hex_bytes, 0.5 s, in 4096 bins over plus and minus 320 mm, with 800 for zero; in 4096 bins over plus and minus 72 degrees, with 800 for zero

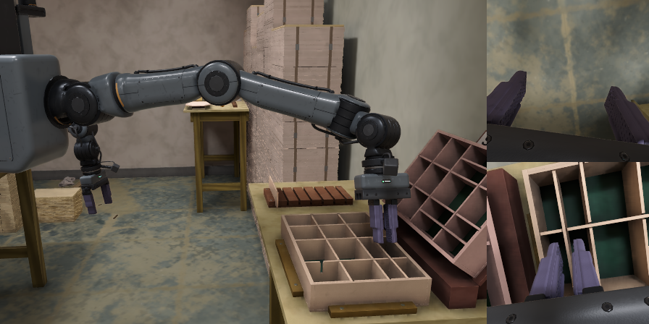R 275 357 756, 3 94 -34, -100 0 -8, 16. L -524 544 1429, 14 99 -2, -23 1 -97, 94. Base. Camera 1291, 0 26 97, 100 1 0

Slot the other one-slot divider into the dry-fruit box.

5938F36787FF7DF7FFD52800800800800800800000800800800
